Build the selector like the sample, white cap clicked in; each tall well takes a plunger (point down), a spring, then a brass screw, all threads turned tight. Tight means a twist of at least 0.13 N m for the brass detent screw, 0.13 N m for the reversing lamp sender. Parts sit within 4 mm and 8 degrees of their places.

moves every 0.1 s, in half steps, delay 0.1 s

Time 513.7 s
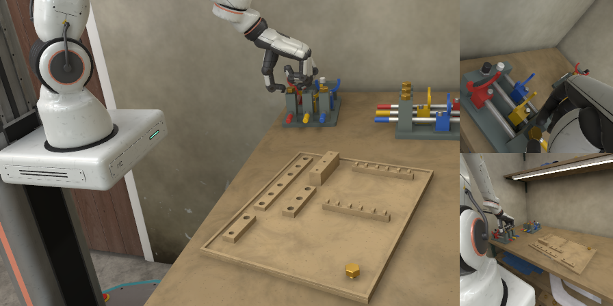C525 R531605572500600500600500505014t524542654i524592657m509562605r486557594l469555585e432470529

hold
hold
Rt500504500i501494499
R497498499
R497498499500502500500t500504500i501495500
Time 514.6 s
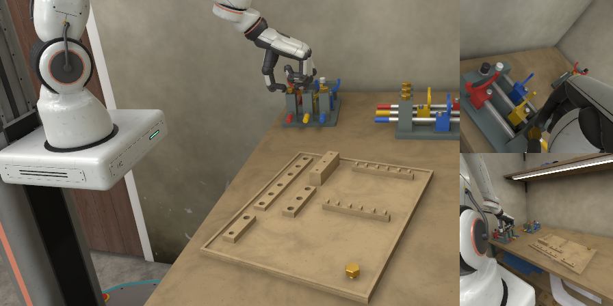C525 R531605572500600500600500501009t524542654i525584657m509562605r486557594l469555585e432470529

R497500497500572500500t502515495i503487493m500500496r500501496l501501497
R497500499499588498500t503523490i504480487m500500495r500500496l501501496
R497498499497592499500t503524489i504478486m500500495r500500496l501501496
R498498501498590501500t503526488i502477486m500500496r500500496l501501496
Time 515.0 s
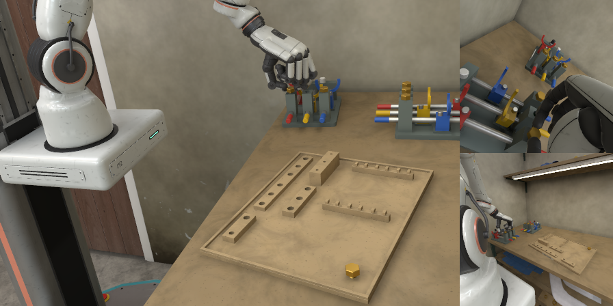C525 R530605572501600501582500443004t524546654i532581656m509562600r486557590l470556581e436474538

R498500501498590501500m500500496r499500496
R497500499498590501500m500500496r499501496l500501497
R497500499499590503500m500500496r500501496l500500497
R497502499499590503500m500500496r500501496l500501497
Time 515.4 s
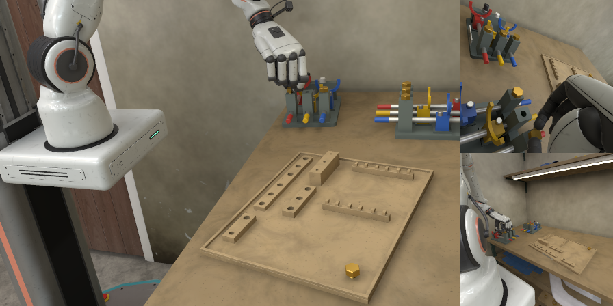C525 R530605572501600501527500404005t524546655i526582657m509562595r486558585l470558577e447484548

R498502501499590503500m500500496r500501496l500501497
R498502501501590502500
R499502503500584500500t505526486m500501497r499502498l500501498
R501502502500552500500
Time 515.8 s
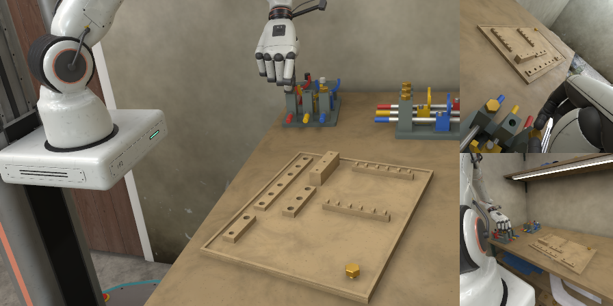C525 R529605573501600500461500408005t524546655i526582657m509562591r486559581l469559573e459497552

hold
Ri505477486m500501499r500502499l500500499
hold
Rt503520490i503482490r500501499
Rt501507497i501494497r500499500
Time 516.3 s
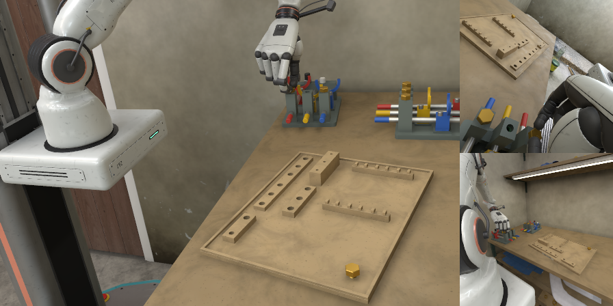C525 R529605573501600500454500411006t524546655i525582657m509564589r486561580l468559572e461499552

R500500500503492501500t500499500i500501500m500499501l500500501
R501500497501460502500t500498500r500499501
R500502496500426500500t500497500i500502500
R498500496500412500500t500497500i500502500l501500500
